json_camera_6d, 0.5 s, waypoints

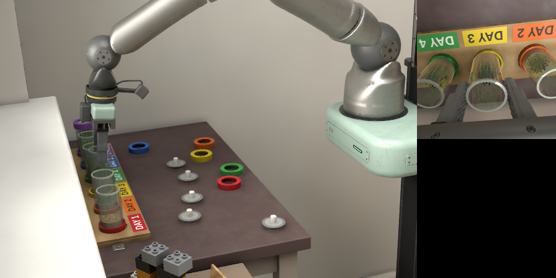R -239 31 1497, -8 94 32, 27 33 -91, 46. Camera 659, -5 -93 -36
{"arm": {"position": [-0.239, 0.031, 1.497], "rotation": [0.961, -0.016, 0.275, 0.265, 0.330, -0.906], "gripper": 0.046}}

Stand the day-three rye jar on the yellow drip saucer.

{"arm": {"position": [-0.244, 0.037, 1.493], "rotation": [0.958, -0.010, 0.288, 0.275, 0.331, -0.903], "gripper": 0.043}}
